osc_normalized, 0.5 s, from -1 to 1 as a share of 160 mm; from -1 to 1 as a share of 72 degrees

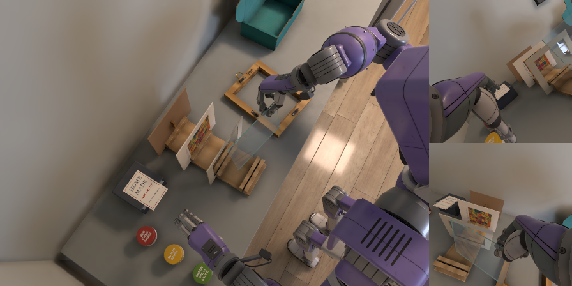R 483 50 1017, -19 31 -93, 98 17 -14, 0, tips 16 40 124, 22 53 125, 6 50 125, -9 34 65. L 398 412 954, 42 0 -91, -91 0 -42, 96, tips 15 12 123, 21 -106 124, 4 -106 125, -13 -107 122. Base. Camera 310 422 1806, 26 -24 -94, -72 -70 -2

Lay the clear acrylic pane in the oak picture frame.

[0.022, -0.057, 0.034, -0.005, -0.044, 0.039, 1.00, 0.000, 0.000, 0.000, 0.000, 0.000, 0.000, 0.000, 0.000, 0.000, 0.000, 0.000, 0.000, 0.000, 0.000, 0.000, 0.000, 0.000, 0.000, -1.00, 0.000, 0.000, 0.000, 0.000, 0.000, 0.000, 0.000, 0.000, 0.000, 0.000, 0.000, 0.000, 0.000, 0.000, 0.000]
